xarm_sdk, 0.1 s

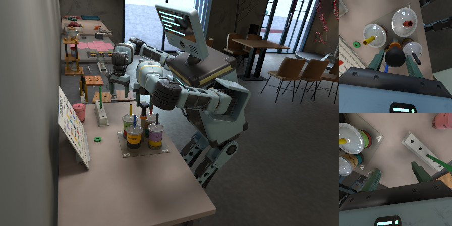R 452 -215 203, 1 0 -100, 75 -66 1, 85. L 364 4 227, -1 -1 -100, -78 62 0, 59. Base. Camera 715 1095 784, -37 -81 -46, -93 37 10
right.set_servo_cartesian([452.5, -214.7, 203.4, 179.6, -0.1, 48.6])
right.set_gripper_position(654)
left.set_servo_cartesian([364.0, 4.2, 227.2, 179.9, -0.5, -128.3])
left.set_gripper_position(457)
base.move(0.0, 0.0, 0.0)

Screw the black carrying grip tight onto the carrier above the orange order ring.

right.set_servo_cartesian([452.6, -214.6, 203.1, 179.6, -0.1, 48.6])
left.set_servo_cartesian([364.1, 4.3, 226.5, 179.6, -0.5, -101.7])
base.move(-0.1, 0.0, 0.0)
